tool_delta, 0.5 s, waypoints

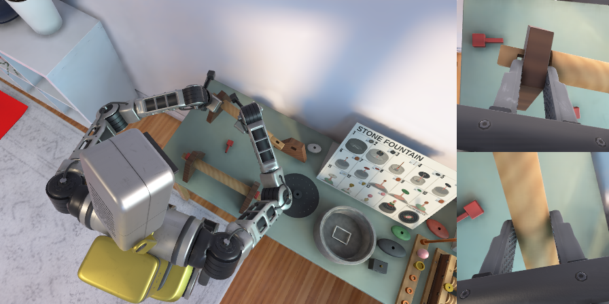R 101 999 502, 2 94 35, 61 -29 74, 37. L -18 978 578, 35 84 42, 77 0 -64, 24. Base. Camera 1141, 3 94 35, 100 -3 0

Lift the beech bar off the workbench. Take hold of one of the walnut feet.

R506501500500501500463 L500505499500500499477 B500500500
